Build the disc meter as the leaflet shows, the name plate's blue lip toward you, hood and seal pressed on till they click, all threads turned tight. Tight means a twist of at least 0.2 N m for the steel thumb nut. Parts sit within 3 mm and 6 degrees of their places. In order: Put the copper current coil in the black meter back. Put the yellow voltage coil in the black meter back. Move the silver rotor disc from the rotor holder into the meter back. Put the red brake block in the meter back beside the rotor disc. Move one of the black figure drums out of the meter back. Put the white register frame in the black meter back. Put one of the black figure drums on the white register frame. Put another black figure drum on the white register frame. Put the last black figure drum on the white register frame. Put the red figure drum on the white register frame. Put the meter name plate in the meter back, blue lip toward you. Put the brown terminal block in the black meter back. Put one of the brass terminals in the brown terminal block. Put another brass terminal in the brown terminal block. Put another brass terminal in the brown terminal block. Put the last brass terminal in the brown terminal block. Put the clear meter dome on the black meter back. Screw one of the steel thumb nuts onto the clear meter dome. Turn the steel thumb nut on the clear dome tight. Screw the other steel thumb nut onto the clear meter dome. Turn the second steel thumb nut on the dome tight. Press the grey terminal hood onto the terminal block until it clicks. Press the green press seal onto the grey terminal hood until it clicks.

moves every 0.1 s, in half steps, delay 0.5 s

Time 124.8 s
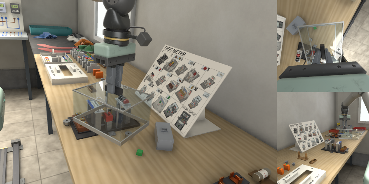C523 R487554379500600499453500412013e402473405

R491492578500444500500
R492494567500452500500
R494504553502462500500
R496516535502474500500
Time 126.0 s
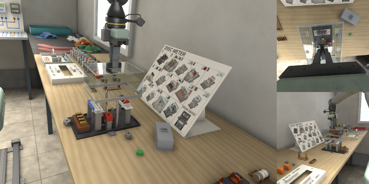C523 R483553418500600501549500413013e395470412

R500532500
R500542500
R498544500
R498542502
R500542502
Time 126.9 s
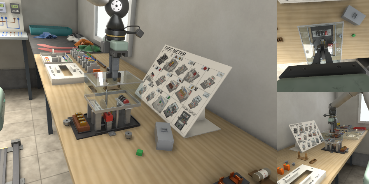C523 R483564418501600501548500412013e398472412

R500534500
R498524498
R500512500
R500502500
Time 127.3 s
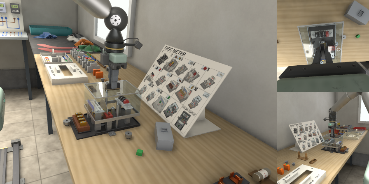C523 R483575419500600500548500412013e402474413

hold
hold
R500502500500500500510
R500502500500500500508
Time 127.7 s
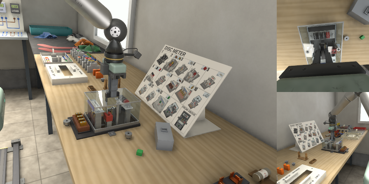C523 R483581418500600500548500412014e405476413

hold
hold
R500486500
R500464500
R502456496500492500500
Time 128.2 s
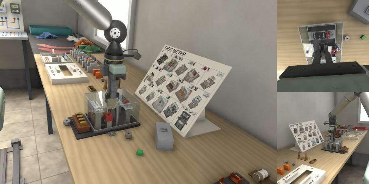C523 R483581418500600500548500412021e405476413

R507466491500482500500
R514482482500468500514
R519494474500450500500
R522502467500440500500
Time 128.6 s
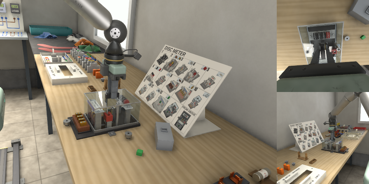C523 R483577418500600500548500412021e403475413

R524506465500436500500
R526508465500434500500
R524508465500434500500
R524510465500434500500
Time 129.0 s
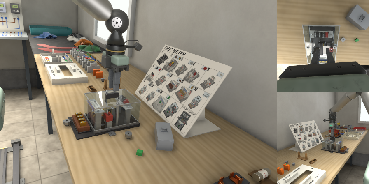C523 R485572416500600500564500424034e404475410

R524510465500434500500
R524522467500434500500
R523538469500438500500
R523556469500444498500
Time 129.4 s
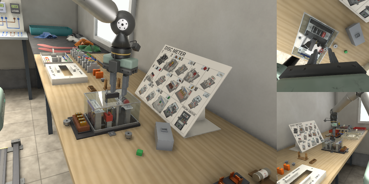C523 R490574408500600500593500464035e408478404

R519568474500450498500
R516568478500456500500
R514560482500464500500
R510546485500474500500
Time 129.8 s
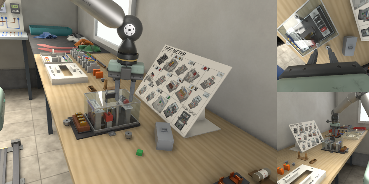C523 R495578400500600500599500514035e414482398

R507530491500484498500
R503518496500490498500
hold
hold
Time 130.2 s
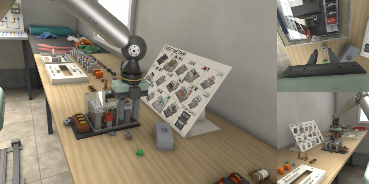C523 R500592395499600500587500549035e422490392

hold
hold
R500516500
R498532500500502502500
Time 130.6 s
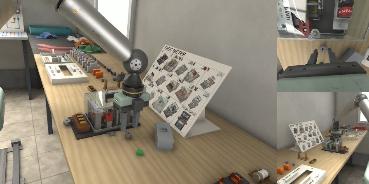C523 R501598393500600500581500559035e424492391

R498532500
R500524500
hold
R500504500
